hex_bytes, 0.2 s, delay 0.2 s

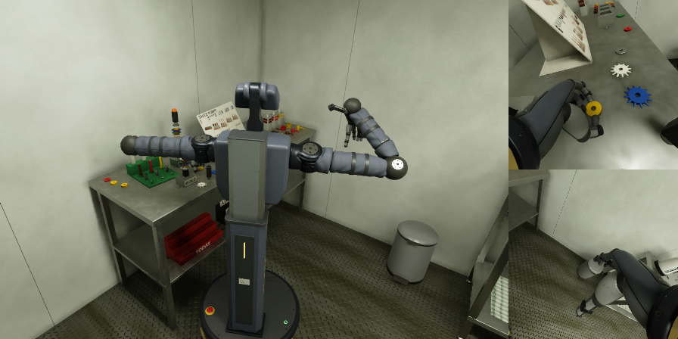R 477 529 1340, 0 100 0, 63 0 78, 96, tips 15 -12 123, 21 106 124, 4 106 125, -13 107 122, -28 104 102. L -301 815 1564, 39 91 -12, -30 0 -95, 14, tips 18 -26 106, 20 -67 108, 6 -43 69, -10 -40 62, -21 -40 56. Base. Camera 1613, 1 46 89, 100 -2 0

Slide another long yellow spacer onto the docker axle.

8008008008008008000008008008008008008008008008008008008008008008008358037727FA80080DFFF7FF81C8127FA7DB8168018007E98017F47DE7FE7F97F0800800800
